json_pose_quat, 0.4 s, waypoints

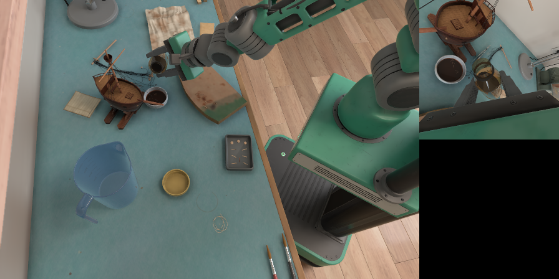R 627 156 86, 76 6 -65, 64 -24 73, 49. Camera 241 578 726, 19 -41 -89, -86 -51 5
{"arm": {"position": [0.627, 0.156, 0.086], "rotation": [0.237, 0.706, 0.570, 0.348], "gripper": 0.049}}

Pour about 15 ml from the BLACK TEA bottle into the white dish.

{"arm": {"position": [0.647, 0.157, 0.060], "rotation": [0.288, 0.649, 0.628, 0.319], "gripper": 0.040}}
